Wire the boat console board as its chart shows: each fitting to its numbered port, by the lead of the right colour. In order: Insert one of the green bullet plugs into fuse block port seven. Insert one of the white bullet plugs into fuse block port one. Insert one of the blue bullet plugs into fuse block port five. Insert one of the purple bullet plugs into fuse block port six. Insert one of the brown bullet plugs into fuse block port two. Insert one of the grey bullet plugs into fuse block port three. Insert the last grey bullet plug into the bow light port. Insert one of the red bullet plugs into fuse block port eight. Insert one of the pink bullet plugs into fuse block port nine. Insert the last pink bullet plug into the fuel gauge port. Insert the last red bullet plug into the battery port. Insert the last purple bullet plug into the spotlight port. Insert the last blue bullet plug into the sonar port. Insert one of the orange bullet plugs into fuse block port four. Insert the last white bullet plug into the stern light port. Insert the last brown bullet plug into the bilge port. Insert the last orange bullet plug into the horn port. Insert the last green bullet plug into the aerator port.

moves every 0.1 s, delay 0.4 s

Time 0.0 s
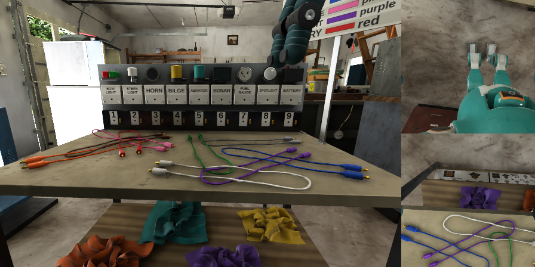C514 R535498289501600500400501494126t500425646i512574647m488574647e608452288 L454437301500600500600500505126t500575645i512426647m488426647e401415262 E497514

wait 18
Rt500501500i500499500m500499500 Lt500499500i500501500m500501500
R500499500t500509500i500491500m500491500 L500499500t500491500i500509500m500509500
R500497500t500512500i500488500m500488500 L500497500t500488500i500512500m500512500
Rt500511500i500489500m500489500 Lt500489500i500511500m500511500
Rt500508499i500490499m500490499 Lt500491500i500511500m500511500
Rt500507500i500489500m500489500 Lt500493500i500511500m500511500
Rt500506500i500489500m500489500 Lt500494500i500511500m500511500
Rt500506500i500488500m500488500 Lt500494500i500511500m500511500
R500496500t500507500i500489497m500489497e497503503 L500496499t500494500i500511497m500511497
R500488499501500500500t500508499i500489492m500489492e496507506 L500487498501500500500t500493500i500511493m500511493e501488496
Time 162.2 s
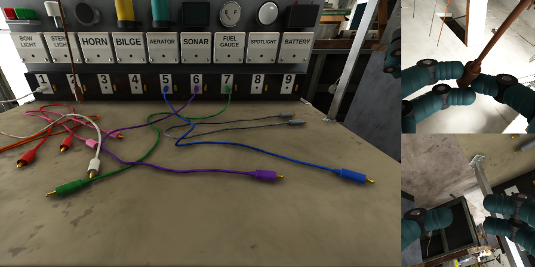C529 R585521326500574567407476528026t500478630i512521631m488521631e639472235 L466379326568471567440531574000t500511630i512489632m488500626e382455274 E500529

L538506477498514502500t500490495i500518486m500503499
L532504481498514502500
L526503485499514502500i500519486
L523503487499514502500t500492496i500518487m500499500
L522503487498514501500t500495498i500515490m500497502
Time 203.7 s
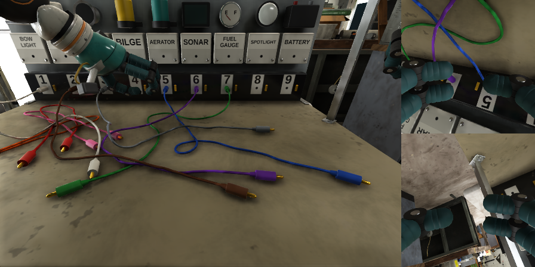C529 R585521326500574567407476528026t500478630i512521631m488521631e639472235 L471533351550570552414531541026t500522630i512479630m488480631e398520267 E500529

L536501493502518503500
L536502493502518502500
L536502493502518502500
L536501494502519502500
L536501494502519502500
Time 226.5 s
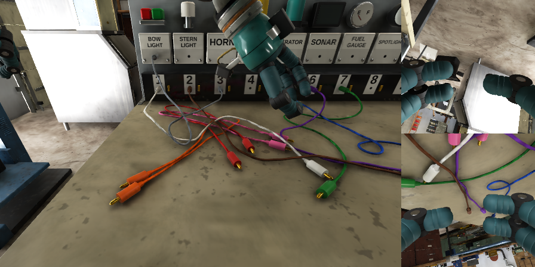C529 R539530318565574482545481587026t500478630i512521631m488521631e563456300 L415520326500574567407524474026t500522629i512479630m488479630e367501236 E500529

R486504497499519500500
R486503498499519500500
R485504498499519501500
R486504498500519501500
R486504498500519500500
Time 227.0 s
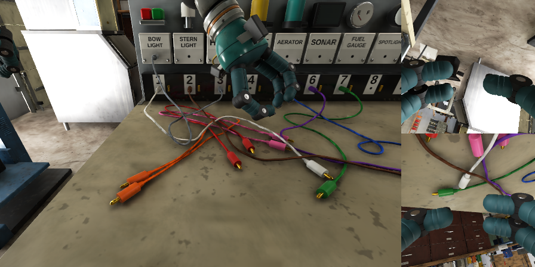C529 R531532316554574460574482565026t500478630i512521631m488521631e553456300 L415519326500574567407524474026t500522629i512479630m488479630e367501236 E500529

R486504498500519501500
R486505498499519501500
R484508498499519501500
R480512496500519501500
R483516497500514500500
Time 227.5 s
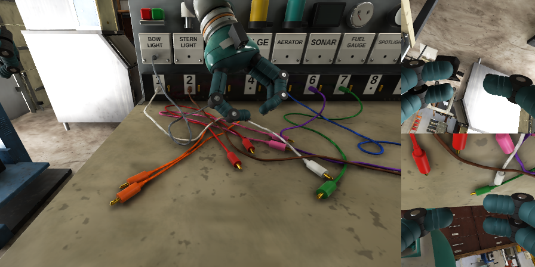C529 R522534315536574443592482535026t500478630i512521631m488521631e551463300 L415520326500574567407524474026t500522629i512479630m488479630e366501236 E500529

R490520498500507500500
R495516499
R498507500
R500501500
hold
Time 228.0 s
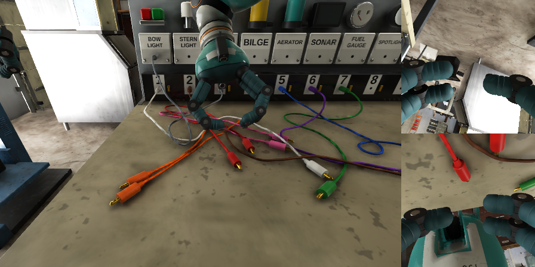C529 R513540313515574434599483503026t500478630i512521631m488521631e551469300 L415520326500574567407524474026t500522629i512479630m488479630e366501236 E500529

hold
R504507498
R509517495500499500500
R509521494
R505519495
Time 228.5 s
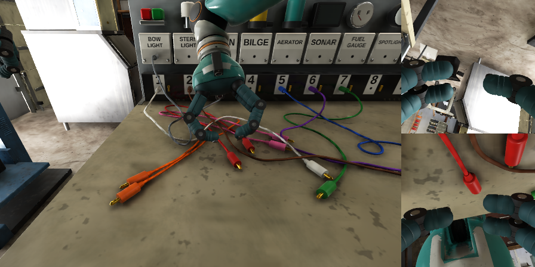C529 R511544312514574434599483502026t500478630i512521631m488521631e550472300 L415520326500574567407524474026t500522629i512479630m488479630e366501236 E500529

R502513497
hold
Rt500505500i500496501m500495500
hold
Rm500495500
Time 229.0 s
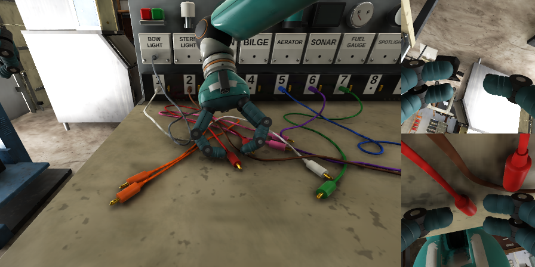C529 R514550311514574434599483502026t500478630i512521631m488521631e553476300 L415520326500574567407524474026t500522629i512479630m488479630e366501236 E500529

Rt500503500i500496501m500495500
Rt500503500i500496501m500495500
Rm500495500
Rt500503500m500495500
Rt500503500i500495501m500495500
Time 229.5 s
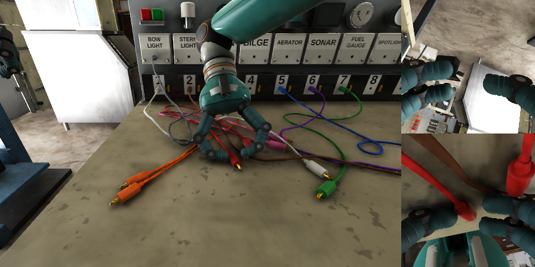C529 R515552310514574435598483502019t500482630i512520630m488516631e553476300 L415520326500574567407524474026t500522629i512479630m488479630e366502236 E500529

Rt500499500m500501500
Rt500501499i500499500m500498499
Rt500503497i500497499m500496498
hold
hold
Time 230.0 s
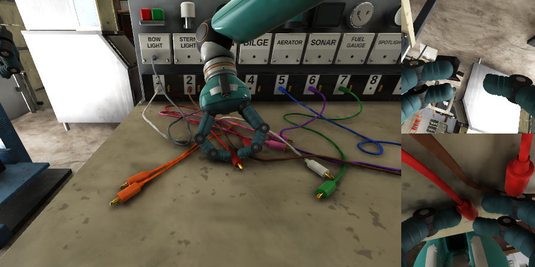C529 R515552310515574435598483502013t500485630i512519630m488511631e553476300 L415520326500574567407524474026t500522629i512479630m488479630e366502236 E500529

Rt500502499
R498502500
hold
R499502500
hold
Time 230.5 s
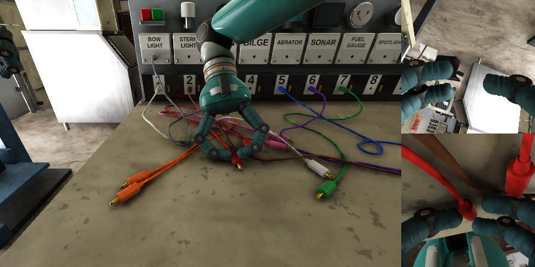C529 R515552310515574435598483502011t500486629i512519630m488511630e553476300 L415520326500574567407524474026t500522629i512479630m488479630e366502236 E500529

R500501500
R499498500
R499492500
R500484499t500502499i500499500
R500478499i500498500m500498500e505482502
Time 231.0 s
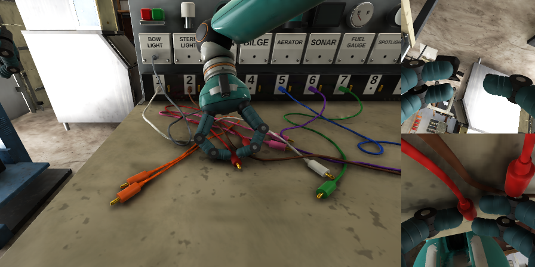C529 R515552310514574435599483503010t500487629i512517629m488510630e553476300 L415519326500574567407524474026t500522629i512479630m488479630e366501236 E500529

R500476500t500502501i500497501m500497501e504481501
R500479500t500503502i500496501m500497501
R501488500i500496501
Rt500503501i500496501
R500500500t500504500i500495500
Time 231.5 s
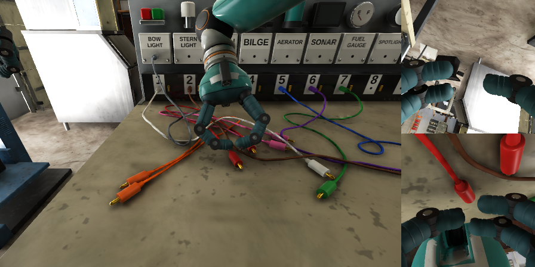C529 R515547310514574435599483502006t500488628i512516629m488507629e555472300 L415519326500574567407524474026t500522629i512479630m488479630e366501236 E500529

Ri500495500
Ri500495500
R500501501t500492500i500504500m500508500
R499505504t500484501i500513500m500513500
R497508506m500515500
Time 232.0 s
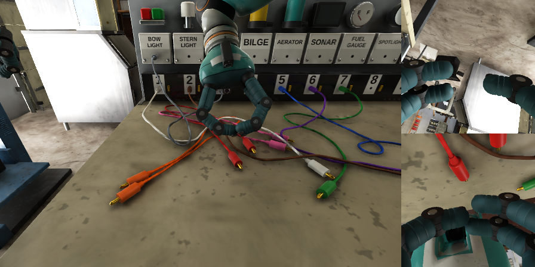C529 R515540310514574434599483502000t500493630i512510631m488504630e556468300 L415519326500574567407524474026t500522629i512479630m488479630e366501236 E500529

R497509507
R497508507t500497499
R498505504t500499499
hold
hold
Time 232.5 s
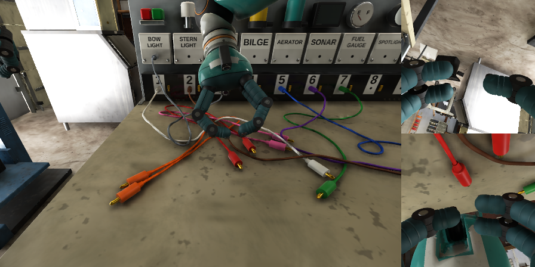C529 R514542311514574434599483502017t500482630i512516631m488515630e554470300 L415519326500574567407524474026t500522629i512479630m488479630e366501236 E500529

hold
R503510496500502500500
R506519492500503500500
R505521492
R502517495500501500500
R501510498
